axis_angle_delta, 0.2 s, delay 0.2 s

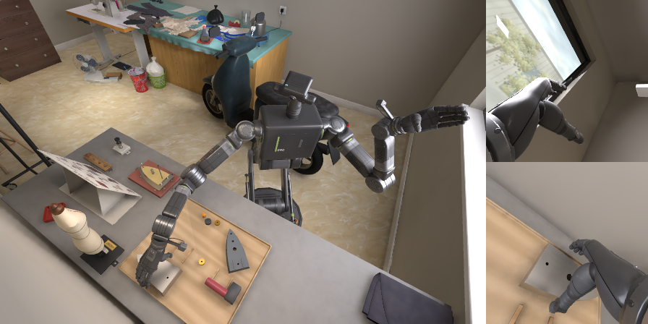R 574 -615 62, 0 1 -100, 80 -60 0, 96, tips 15 -21 118, 21 114 119, 4 115 120, -13 115 116, -28 112 96. L 412 309 663, 84 -32 44, 0 -81 -59, 96, tips 15 12 123, 21 -106 124, 4 -106 125, -13 -107 122, -28 -104 102. Base. Camera 928 -338 1088, -67 8 -74, 9 100 3

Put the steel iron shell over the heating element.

right position: 0.0 0.0 -0.9; rotation: -0.64 -0.15 0.75 0.2; thumb: 0.1 0.0 0.0; index: 0.0 0.0 0.0; middle: 0.0 0.1 0.0; ring: 0.0 0.0 0.0; little: 0.0 0.1 0.0
left position: -0.1 0.0 0.0; rotation: -0.75 -0.66 0.10 0.1
base: 0.0 0.0 0.0
